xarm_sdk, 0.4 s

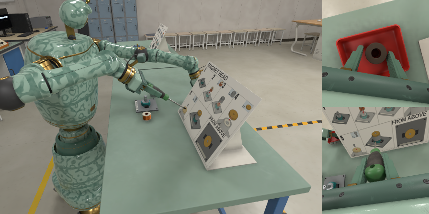R 596 -258 220, 70 35 -62, 39 -92 -9, 32. L 800 150 27, 46 -7 -88, -17 -99 0, 52. Base. Camera 739 -954 540, -16 86 -48, 99 17 -2
right.set_servo_cartesian([595.8, -257.7, 220.4, -171.9, -51.5, 16.5])
right.set_gripper_position(250)
left.set_servo_cartesian([799.6, 150.4, 26.7, -179.7, -27.8, -9.7])
left.set_gripper_position(404)
base.move(0.0, 0.0, 0.0)

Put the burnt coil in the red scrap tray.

right.set_servo_cartesian([595.3, -257.8, 220.8, -171.9, -51.6, 16.5])
right.set_gripper_position(0)
left.set_servo_cartesian([799.1, 150.2, 32.9, -179.6, -27.8, -9.7])
base.move(0.0, 0.1, 0.0)
